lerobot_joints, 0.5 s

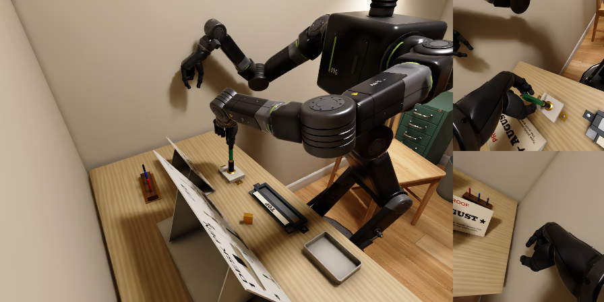R joints 39 33 -5 107 34 -103 14, 507 -326 268, 0 0 -100, 100 0 0, 12, tips 15 28 125, 15 65 125, 6 44 75, -10 40 66, -21 39 59. L joints 81 21 -96 87 107 -51 -44, 423 -45 145, 0 0 -100, 18 98 0, 18, tips 15 -30 125, 24 -64 126, 6 -64 125, -10 -40 66, -21 -39 59. Torso joints 366. Base. Camera 595 685 633, -17 -80 -57, -97 23 -3
{"right_j1.pos": 39.1, "right_j2.pos": 33.0, "right_j3.pos": -5.1, "right_j4.pos": 106.9, "right_j5.pos": 34.1, "right_j6.pos": -103.3, "right_j7.pos": 13.7, "right_grip.pos": 12, "right_thumb_x.pos": 15.0, "right_thumb_y.pos": 27.7, "right_thumb_z.pos": 124.7, "right_index_x.pos": 15.0, "right_index_y.pos": 65.4, "right_index_z.pos": 124.9, "right_middle_x.pos": 6.1, "right_middle_y.pos": 43.6, "right_middle_z.pos": 74.9, "right_ring_x.pos": -10.1, "right_ring_y.pos": 39.9, "right_ring_z.pos": 65.7, "right_little_x.pos": -21.4, "right_little_y.pos": 39.0, "right_little_z.pos": 59.1, "left_j1.pos": 81.3, "left_j2.pos": 20.7, "left_j3.pos": -96.4, "left_j4.pos": 86.7, "left_j5.pos": 107.1, "left_j6.pos": -50.9, "left_j7.pos": -44.5, "left_grip.pos": 19, "left_thumb_x.pos": 15.1, "left_thumb_y.pos": -30.3, "left_thumb_z.pos": 124.5, "left_index_x.pos": 23.9, "left_index_y.pos": -63.7, "left_index_z.pos": 125.7, "left_middle_x.pos": 6.4, "left_middle_y.pos": -63.6, "left_middle_z.pos": 125.4, "left_ring_x.pos": -10.0, "left_ring_y.pos": -40.2, "left_ring_z.pos": 66.0, "left_little_x.pos": -21.1, "left_little_y.pos": -39.4, "left_little_z.pos": 59.2, "t1.pos": 366.4, "forward.pos": 0.0, "left.pos": 0.0, "turn_left.pos": 0.0}

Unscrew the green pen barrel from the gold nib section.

{"right_j1.pos": 39.0, "right_j2.pos": 33.0, "right_j3.pos": -5.0, "right_j4.pos": 107.0, "right_j5.pos": 34.1, "right_j6.pos": -103.3, "right_j7.pos": 13.7, "right_grip.pos": 12, "right_thumb_x.pos": 14.3, "right_thumb_y.pos": 28.1, "right_thumb_z.pos": 124.0, "right_index_x.pos": 14.7, "right_index_y.pos": 65.9, "right_index_z.pos": 124.9, "right_middle_x.pos": 6.0, "right_middle_y.pos": 43.6, "right_middle_z.pos": 74.9, "right_ring_x.pos": -10.2, "right_ring_y.pos": 40.3, "right_ring_z.pos": 66.3, "right_little_x.pos": -21.2, "right_little_y.pos": 39.0, "right_little_z.pos": 59.1, "left_j1.pos": 78.8, "left_j2.pos": -1.3, "left_j3.pos": -90.6, "left_j4.pos": 51.7, "left_j5.pos": 115.1, "left_j6.pos": -96.6, "left_j7.pos": -111.5, "left_grip.pos": 19, "left_thumb_x.pos": 15.0, "left_thumb_y.pos": -30.4, "left_thumb_z.pos": 124.5, "left_index_x.pos": 23.8, "left_index_y.pos": -63.6, "left_index_z.pos": 125.7, "left_middle_x.pos": 6.4, "left_middle_y.pos": -63.6, "left_middle_z.pos": 125.4, "left_ring_x.pos": -10.0, "left_ring_y.pos": -40.2, "left_ring_z.pos": 65.3, "left_little_x.pos": -20.8, "left_little_y.pos": -39.4, "left_little_z.pos": 59.4, "t1.pos": 367.3, "forward.pos": 0.0, "left.pos": 0.0, "turn_left.pos": 0.0}
